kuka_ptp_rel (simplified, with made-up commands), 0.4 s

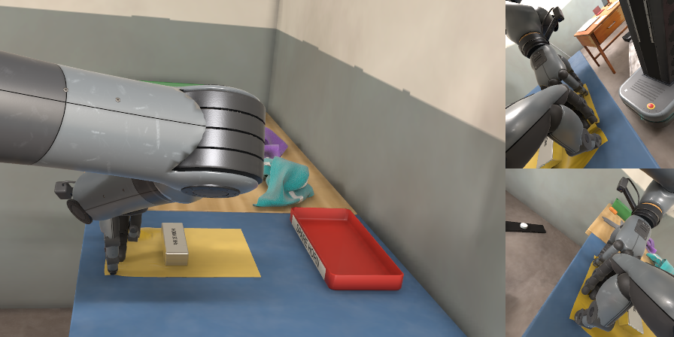R joints 82 23 -103 108 41 -33 52, 379 202 17, 0 2 -100, 24 97 2, 26, tips 17 13 124, 24 55 125, 6 56 125, -13 40 66. L joints -2 61 -5 115 97 -86 -75, 403 301 17, 0 -1 -100, 16 99 -1, 15, tips 17 -26 124, 25 -58 125, 6 -57 125, -13 -40 67. Torso joints 623. Camera 183 -753 494, 39 87 -30, 92 -38 10

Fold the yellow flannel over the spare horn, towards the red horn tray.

R: PTP_REL {A1 0.28, A2 -0.26, A3 0.12, A4 -0.41, A5 0.54, A6 0.14, A7 -0.28}
R: GRIP(9.6)
R: SET_thumb({thumb_x 0.2, thumb_y 8.8, thumb_z -0.9})
R: SET_index({index_x 0.3, index_y -3.8, index_z -1.4})
R: SET_middle({middle_x 0.0, middle_y -4.2, middle_z -1.8})
L: PTP_REL {A1 0.39, A2 -0.15, A3 -0.35, A4 0.47, A5 -0.23, A6 0.14, A7 0.74}
L: GRIP(0.0)
L: SET_thumb({thumb_x -0.1, thumb_y -6.9, thumb_z 0.3})
L: SET_index({index_x -0.8, index_y 6.6, index_z 0.6})
L: SET_middle({middle_x 0.0, middle_y 6.3, middle_z 0.2})
